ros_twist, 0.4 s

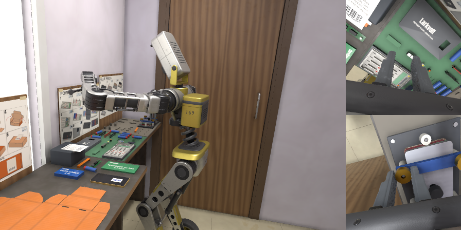R 380 -363 63, 0 0 -100, 98 20 0, 25. L 440 280 202, 0 0 -100, 65 -76 0, 27. Base. Camera -417 1194 515, 36 -90 -23, -92 -39 7

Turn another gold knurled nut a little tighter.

right_twist: {linear: {x: 0.000, y: 0.001, z: 0.000}, angular: {x: 0.01, y: 0.00, z: -1.47}}
right_gripper: {position: 0.015}
left_twist: {linear: {x: 0.000, y: 0.000, z: 0.000}, angular: {x: 0.00, y: 0.00, z: 0.00}}
left_gripper: {position: 0.027}
cmd_vel: {linear: {x: 0.000, y: 0.000}, angular: {z: 0.000}}
